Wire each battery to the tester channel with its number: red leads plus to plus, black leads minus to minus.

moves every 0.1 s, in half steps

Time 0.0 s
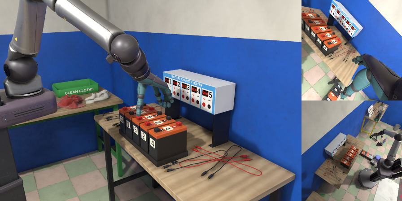C519 R499575442500600500568500573096t515488623i521606624m504606625r487607622l472604602e415479454

R497498501
Rm500498500
Ri498500500m500481499r500489501l500498501
Ri496500500m500456485r500458494l502476507
Ri495500500m502445462r502437467l506446496
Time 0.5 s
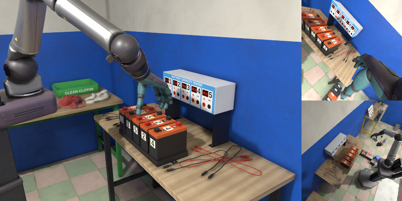C519 R499575442500600500568500573086t515488623i518605624m504573618r487578620l473590608e415479454

Rm502458456r503449447l507439468
Ri498500500m502482469r502476456l505461455
Rr501496479l501489465
Rm500499494l500501483
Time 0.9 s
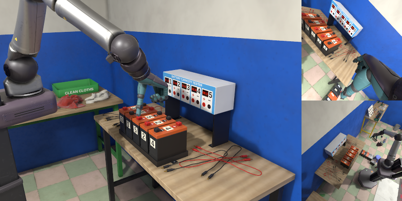C519 R499575442500600500568500573072t515488623i516605624m506544579r490539570l478539564e415479454

Rm500500495r500500498
Rr500501496l501500497 B503501498
B513505492
Rr500500498 B526510483
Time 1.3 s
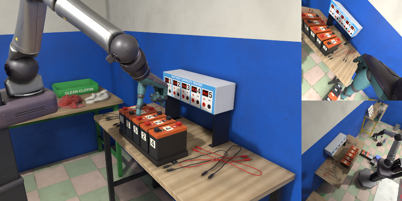C519 R499575442500600500569500573072t515488623i516605624m506544574r490540567l479539560e416479455

Rr500500499 B538514474
B548517468
B555520464
B560522461
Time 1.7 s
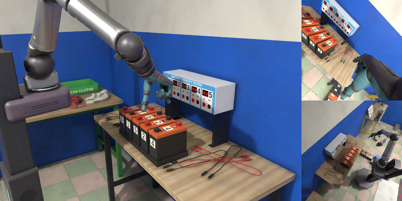C519 R505575451500600500576500565072t515488623i516605624m506544574r490540566l479539560e422478469

B561522460
B559520461
B554518464
B546516468
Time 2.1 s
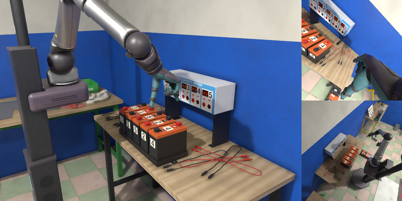C519 R512575458500600500582500557072t515488623i516605624m506544574r490540566l479539560e432479486

B536514475
B525510483
B512505492
hold
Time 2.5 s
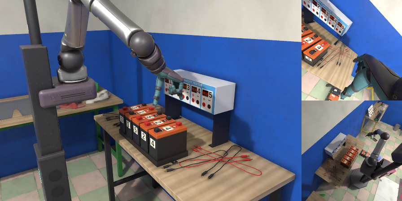C519 R515575461500600500585500552072t515488623i516605624m506544574r490540566l479539560e437479494

hold
hold
hold
hold
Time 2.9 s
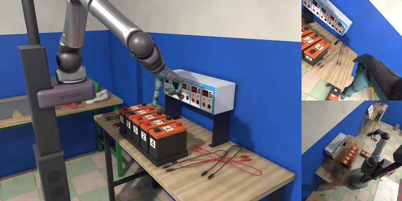C519 R515575460500600500585500553072t515488623i516605624m506544574r490540566l479539560e437479494

hold
hold
hold
R497494516t500508502i500493502
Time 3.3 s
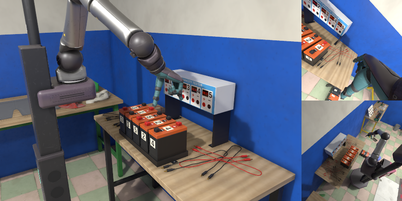C519 R515575461500600500585500553072t515488623i516605624m506544574r490540566l479539560e437479494

R496492535497500501500t500512501i500489501
R492492564497500503500t500511501i500488501
R489498593496500505500t500510498i500488495
R485508622495500507500t500510493i500488488
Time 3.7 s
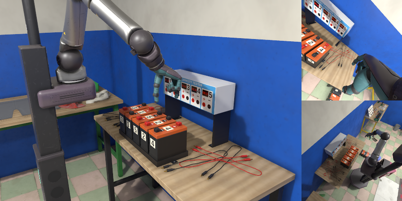C519 R514575470498600499585502552048t515503624i516588623m506544574r490540566l479539560e436475498

R482516645495502507500t500512486i500487483
R476522659492502508500t501511484i501490487
R472526664492502508500t501511489i501490494
R468530667492502508500t501512494i501490498
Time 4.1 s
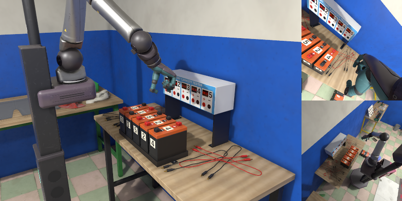C519 R510578494494600495585507551026t516518608i517573608m506544574r490540566l479539560e432469510

R467534666495502507500i501489500
R467536666495502507500t501510499i501495500
R464540663495500507500i501495500
R464542663495500507500i500499500
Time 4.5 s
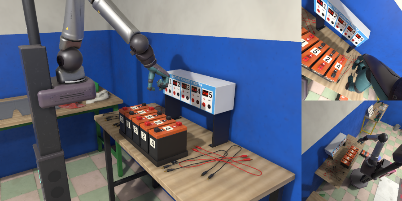C519 R505584520491599492585512550011t517529606i518565608m506544574r490540566l479539560e429465520

R462544662495500507500t500499499i501492497m500500499r500500499l500500499
R461544659496502505500t500498500i500499500m501500500
R459544659496502505500t500502499i501496499m501500500
R457546653t501512495i502490495m500500498r500501498l500500498
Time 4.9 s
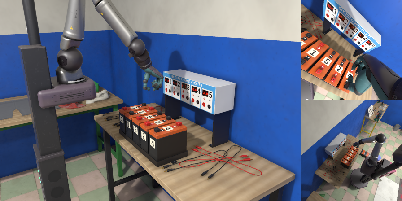C519 R499591544487599489585516549008t517530606i518561607m507544574r490540566l479539559e431464528

R457546649498502504500t500502500i500499500m499500500r500501500l500500501
R458548645i499505502r500500501l500500501
R457548643m500500502
R457550643499502502500
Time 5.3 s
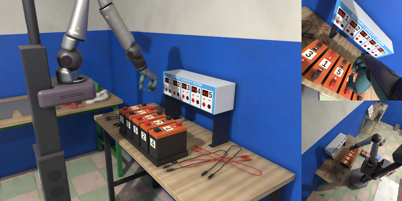C519 R492599567486598489586518548007t517531606i518563608m506543574r490540566l479539560e436466538

R455550642
R454552644
R452554645502502501500
R449556646503502499500e516542617
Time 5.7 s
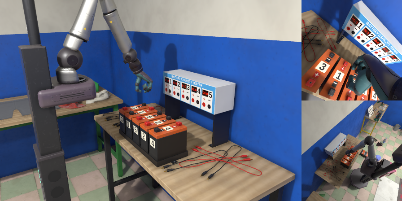C519 R485607589485598489586519547008t517531606i518564608m506543574r490540566l479539560e440470557

R447560645e511548618
R446562644503500497500e505554617
R445564646505502498500e498558618
R443566645505502498500e490564617
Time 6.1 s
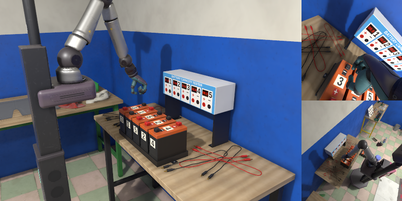C519 R477617612485598491587517547008t517531606i518564608m506543574r490540566l479539560e441478575

R443568645506502496500e484570615
R442570643506502496500
R443570641507502494500
R441572640509502495500
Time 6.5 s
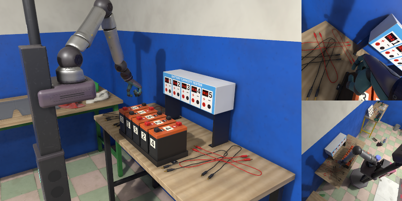C519 R468628635487599494587514546008t517531606i518564608m506543574r490540566l479539560e438489593

R440574637509502493500
R438578637509502493500
R439580635510502491500
R438582632510502491500
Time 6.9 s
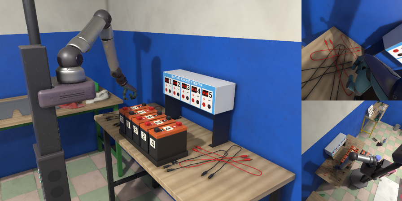C519 R459640657491600498588509546008t517531606i518564608m506543574r490540566l479539560e433503607

R440584627512504492500
R442584617512504492500
R450580603510502491500
R459568581509502493500
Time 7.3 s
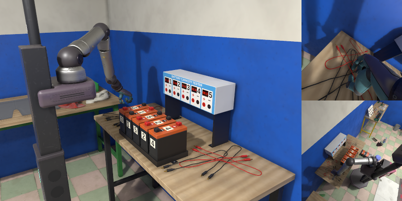C519 R451652673494600503589504545008t517531606i518564608m506543574r490540566l479539560e427520617

R470556557
R482536533
R491522516
R495508507503500499500
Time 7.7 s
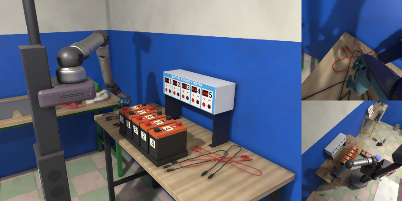C519 R447660681496600506590501544008t517531606i518564608m506543574r490540566l479539560e425530620

hold
hold
hold
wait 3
R498496495
